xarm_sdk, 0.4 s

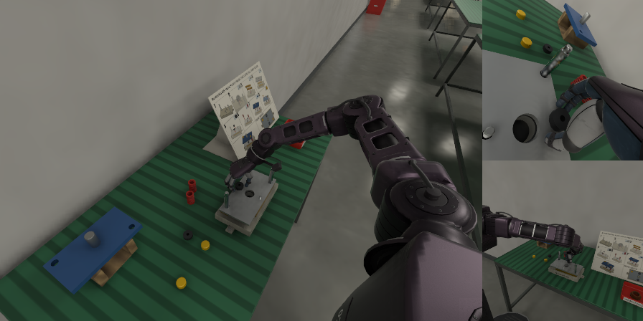R 428 -381 868, 0 0 -100, 71 71 0, 38, tips 12 14 104, 20 64 105, 5 65 105, -9 36 50, -18 34 46. Base. Camera 226 103 1493, 28 -67 -69, -90 -43 5
arm.set_servo_cartesian([427.7, -380.9, 868.3, -180.0, 0.0, 134.9])
arm.set_gripper_position(404)
arm.move_thumb(12.3, 13.7, 104.2)
arm.move_index(20.4, 64.2, 105.1)
arm.move_middle(4.7, 65.1, 105.1)
arm.move_ring(-8.8, 35.6, 49.6)
arm.move_little(-18.2, 34.0, 45.5)
base.move(0.0, 0.0, 0.0)

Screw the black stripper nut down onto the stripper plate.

arm.set_servo_cartesian([437.7, -368.5, 871.2, -180.0, 0.0, 134.9])
arm.set_gripper_position(527)
arm.move_thumb(12.3, 7.7, 104.2)
arm.move_index(20.4, 70.2, 105.1)
arm.move_middle(5.7, 71.1, 105.0)
arm.move_ring(-8.7, 34.2, 54.4)
arm.move_little(-17.3, 32.7, 49.5)
